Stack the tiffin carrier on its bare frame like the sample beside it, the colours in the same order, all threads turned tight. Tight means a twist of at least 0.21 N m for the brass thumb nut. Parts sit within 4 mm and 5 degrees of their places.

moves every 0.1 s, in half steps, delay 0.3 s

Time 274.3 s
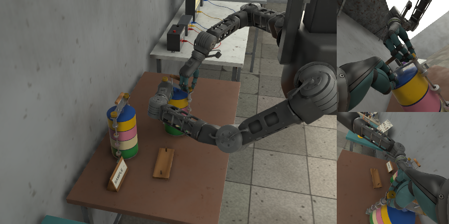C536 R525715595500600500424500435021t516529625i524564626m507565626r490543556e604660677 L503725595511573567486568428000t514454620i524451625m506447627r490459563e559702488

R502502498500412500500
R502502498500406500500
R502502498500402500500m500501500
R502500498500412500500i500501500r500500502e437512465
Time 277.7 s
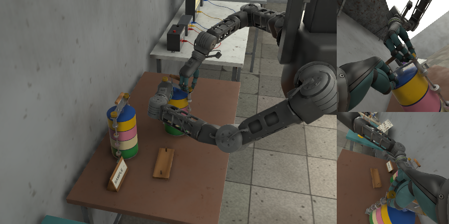C536 R525715595500600501424500435021t516529624i524565626m506565626r490542556e605660677 L503725595511573567486568428000t514454620i524451625m506447627r490459563e559702488

R502502498500410500500t500499500r500499502
R502502498500404498500t500499500r499499505
R502500498500400500500i500499500r499499505
R502500498498424500500r500499506e445512468
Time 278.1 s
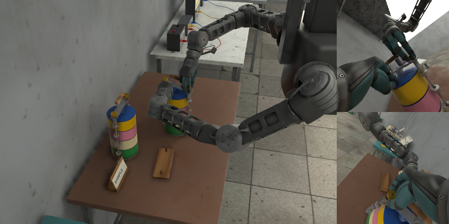C536 R526715595500600501466501406027t515526624i524569626m506569625r491542557e598663675 L503725595511573567486568428000t514454620i524451625m506447627r490459563e559702488

R504500499498464500500
R504502501r500500503
hold
hold
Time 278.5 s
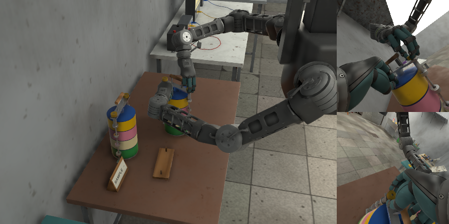C536 R525715595500600500525500403028t515526624i524568626m506569626r490540564e588666669 L503725595511573567486568428000t514454620i524451625m506447627r490459563e559702488

hold
hold
hold
hold
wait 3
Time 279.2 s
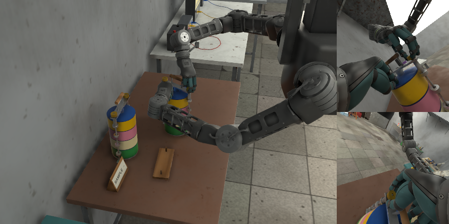C536 R525715595500600500526500403028t515526624i524568626m506569626r490540566e588666669 L503725595511573567486568428000t514454620i524451625m506447627r490459563e559702488

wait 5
Rt500505500i500494500m500495500
R505502497502500498500
R505502497502502498500i500494500m500494500
Rt500501499i499498499m500498499
R504502501500502500500t500508498i499496499m500497498r500500499
R502502500500510500500t501514496i499493498m500494497r500500497
R502502500500544500500t502517495i499491497m500492497
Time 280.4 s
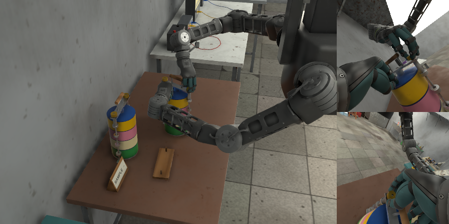C536 R526715595500600501525501403021t515528625i524564626m506565626r490540566e588665669 L503725595511573567486568428000t514454620i524451625m506447627r490459563e559702488

R504502499500580500500m500491497r500500497
R504500499500594502500i498491497r500500497
R502500498500594502500
R502500498500590502500r500500497
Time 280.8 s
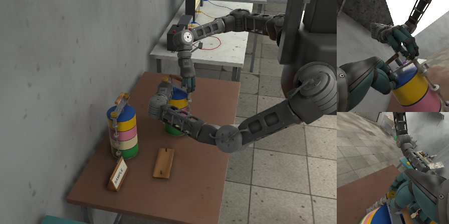C536 R526715595500600502495502400019t515530624i524563625m506565625r490540562e594664673 L503725595511573567486568428000t514454620i524451625m506447627r490459563e559702488

R502500498498584502500
R502500498498574500500r500501497
R502500498498546500500
hold
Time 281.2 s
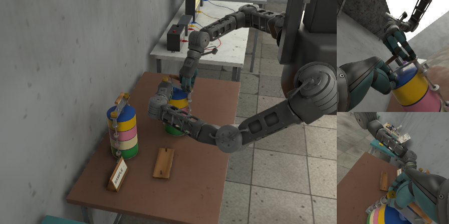C536 R526715595500600501435501424019t515530624i524563625m506565625r490541559e604661677 L503725595511573567486568428000t514454620i524451625m506447627r490459563e559702488

Rt502516495r500501499
hold
hold
hold
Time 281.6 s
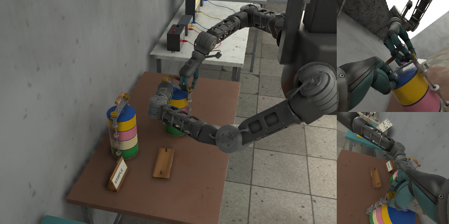C536 R526715595500600500421500438019t515530624i524563625m506565625r490542556e605661677 L503725595511573567486568428000t514454620i524451625m506447627r490459563e559702488

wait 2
R502500500500494500500t501509498i499495499m500495498
R502500500500484500500t500501500i500499500m500499500
R502502500500458500500t500498500i500502500m500502500
R502502500500434498500t499497500i500503500m500504500
R502502500500420498500
R502502500500412500500m500502500
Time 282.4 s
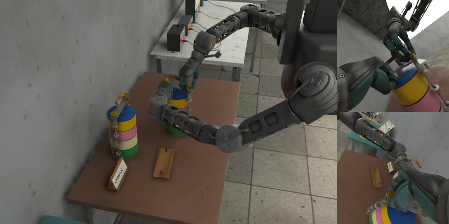C536 R526715595500600501427500431021t516529624i524564626m506565626r490542556e604661677 L503725595511573567486568428000t514454620i524451625m506447627r490459563e559702488

R504502499500406500500
R504502499500402500500i500500499e437516467
R502500498500414500500i500501499
R502500498500452500500r500499505
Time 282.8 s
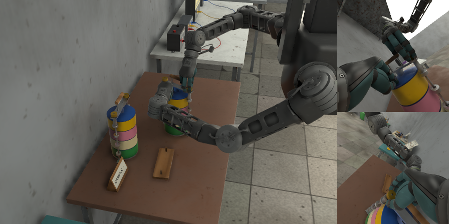C536 R525715595500600501478501402027t515526624i524567626m507569626r490542556e596664673 L503725595511573567486568428000t514454620i524451625m506447627r490459563e559702488

Rt500499500r500498506
R504502499500498500500r500498506
Rr500499505
Ri499500501
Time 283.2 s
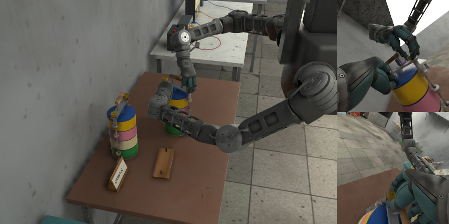C536 R525715595500600501526501403027t515526624i524568625m506569626r490541559e588666669 L503725595511573567486568428000t514454620i524451625m506447627r490459563e559702488

hold
Rr500500501
hold
hold
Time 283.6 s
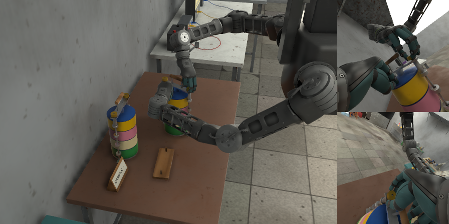C536 R525715595500600501527501404028t515525624i524569625m506569626r490540565e588666669 L503725595511573567486568428000t514454620i524451625m506447627r490459563e559702488

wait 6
R504500501500502498500t500503500i500495500m500496500
Rt500504500i500493500m500494500
Rt500504500i500493499
R502502500500502500500t500504500i500499499m500500499
Rt500505498i499495498m500496498
R502502500500510500500t501512497i499491498m499493497r500500498
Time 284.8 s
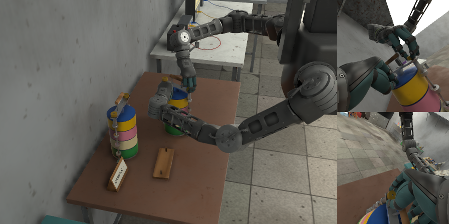C536 R526715595500600501526501403023t515528624i524565626m507566626r490540566e588666669 L503725595511573567486568428000t514454620i524451625m506447627r490459563e559702488

R502502498500544500500t501516495i498487497m499489496r500500497
R504502501500580500500m499491497
R504502501500596500500m500492497r500500497
R502502500500596500500t502516495r500500497
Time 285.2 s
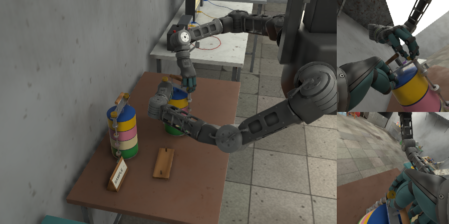C536 R526715595500600501523501403021t515529624i524565626m506566625r490540565e589666669 L503725595511573567486568428000t514454620i524451625m506447627r490459563e559702488

R502502500500590502500
R502502500500584502500r500501497
R502500500500574500500
R502500500500546500500
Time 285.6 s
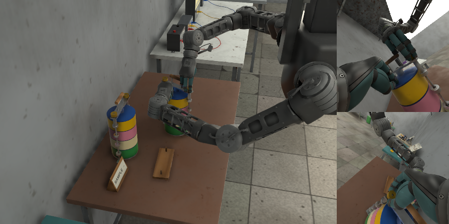C536 R526715595501600501454501411020t515530624i524564626m506565625r490540561e602662676 L503725595511573567486568428000t514454620i524451625m506447627r490459563e559702488

Rt503516495r500501498
hold
hold
R502500500500500500500r500501499
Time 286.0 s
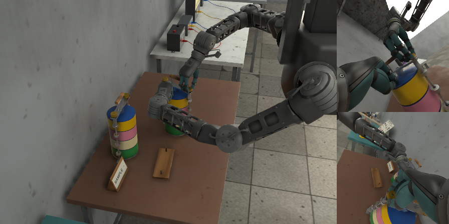C536 R526715595500600500421501438020t515529624i524564626m506564625r490541558e605661677 L503725595511573567486568428000t514454620i524451625m506447627r490459563e559702488

hold
hold
hold
R502500500500494500500t501512497i499491497m500494498
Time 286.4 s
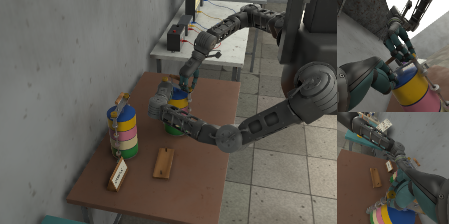C536 R526715595500600500421500439020t515529624i524564626m506564625r490543556e605661677 L503725595511573567486568428000t514454620i524451625m506447627r490459563e559702488

R502502500500484500500t500504499i500497499m500498499
R502502500500460500500t500499500i500501500m500501500
R504502501500434498500t500497500i499503500m500504500
R504502501500418498500t500497500i499503500m500504500
R504502499500410500500
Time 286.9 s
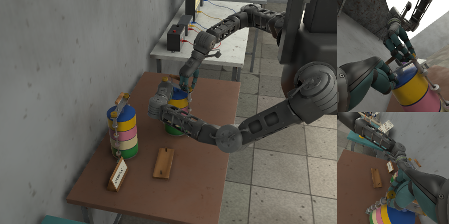C536 R526715595500600501427500432021t516529624i525565626m506564625r490543556e604661677 L503725595511573567486568428000t514454620i524451625m506447627r490459563e559702488

R502500498500406500500t499500500
R502500498498402500500i500501500r500500501
R503500496498414500500t499500500r500498505e437512465
R503502496500452500500i500501499r500499505
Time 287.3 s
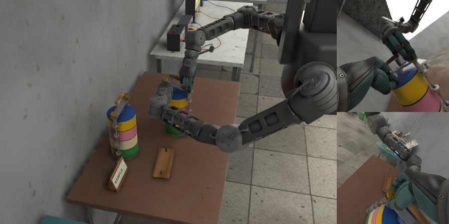C536 R526715595500600501478501402028t516526624i524568626m506569625r490543556e596665673 L503725595511573567486568428000t514454620i524451625m506447627r490459563e559702488

R502502498500484500500i500500499r500499505
Rr500499505
hold
Rt500499500
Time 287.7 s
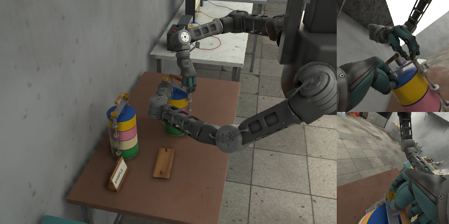C536 R525715595500600500526500403028t515526624i524569626m506569625r490541561e588666669 L503725595511573567486568428000t514454620i524451625m506447627r490459563e559702488

Rr500500501
Rr500500501
hold
hold
hold
